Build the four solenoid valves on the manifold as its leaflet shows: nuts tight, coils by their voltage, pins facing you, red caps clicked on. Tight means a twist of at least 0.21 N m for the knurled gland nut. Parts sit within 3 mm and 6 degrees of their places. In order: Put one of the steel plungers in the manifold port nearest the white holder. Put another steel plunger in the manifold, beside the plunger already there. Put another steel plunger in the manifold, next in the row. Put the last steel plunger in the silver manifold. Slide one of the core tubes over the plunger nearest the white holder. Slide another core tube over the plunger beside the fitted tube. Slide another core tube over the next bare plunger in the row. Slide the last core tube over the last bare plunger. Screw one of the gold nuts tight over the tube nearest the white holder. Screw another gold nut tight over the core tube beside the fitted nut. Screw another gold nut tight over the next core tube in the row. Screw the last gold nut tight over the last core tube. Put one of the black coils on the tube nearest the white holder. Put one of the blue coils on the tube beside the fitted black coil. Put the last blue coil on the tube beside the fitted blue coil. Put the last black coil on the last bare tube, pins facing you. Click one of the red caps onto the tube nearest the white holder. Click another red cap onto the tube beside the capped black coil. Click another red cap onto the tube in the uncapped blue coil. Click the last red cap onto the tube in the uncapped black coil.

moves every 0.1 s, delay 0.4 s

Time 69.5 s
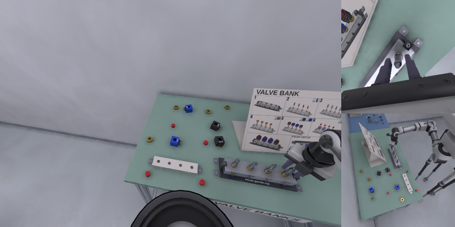C546 R616637303510599508563500423032e586571212

R457478518499500501500
R446489521499500501500
R441495523499500502500
R440498523
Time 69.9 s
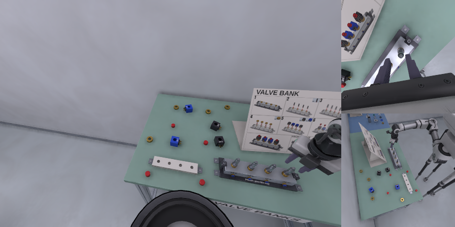C546 R612625305509599507563500423042e586566212

R439501523499500501500
R439503523499500501500
R439505523499500502500
R439506522
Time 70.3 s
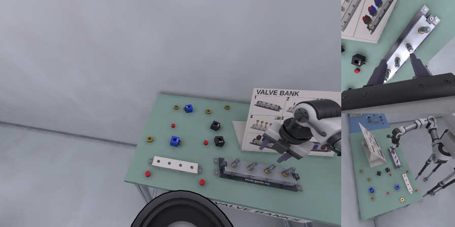C546 R589620313508600506563500423054e587560218

R439508521499499502500
R440510520
R440511520499500502500
R439512519
